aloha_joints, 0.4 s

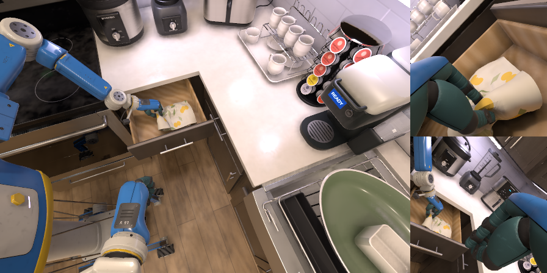R joints 53 64 -31 129 97 -54 -2, 442 -36 1169, 10 33 -94, 27 90 34, 0, tips 9 42 121, 21 46 124, 4 51 127. L joints 21 88 -67 113 -11 -32 107, 478 409 817, 21 1 -98, -97 -6 -21, 2, tips 16 -32 125, 17 -53 126, 6 -45 63. Torso joints 656. Base. Camera 552 -143 1609, 13 42 -90, 96 -28 0
[0.364, 1.529, -1.166, 1.967, -0.197, -0.557, 1.862, 0.02, 0.016, -0.032, 0.125, 0.017, -0.053, 0.126, 0.006, -0.045, 0.063, 0.926, 1.125, -0.544, 2.250, 1.686, -0.950, -0.043, 0.00, 0.009, 0.042, 0.121, 0.021, 0.046, 0.124, 0.004, 0.051, 0.127, 0.656, 0.000, 0.000, 0.000]

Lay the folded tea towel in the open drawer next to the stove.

[0.251, 1.472, -1.135, 1.936, -0.344, -0.573, 1.937, 0.00, 0.020, -0.072, 0.105, 0.025, -0.013, 0.101, 0.006, -0.045, 0.063, 0.925, 1.125, -0.544, 2.250, 1.686, -0.949, -0.044, 0.00, 0.009, 0.042, 0.120, 0.022, 0.047, 0.124, 0.004, 0.048, 0.125, 0.656, 0.000, 0.000, 0.000]
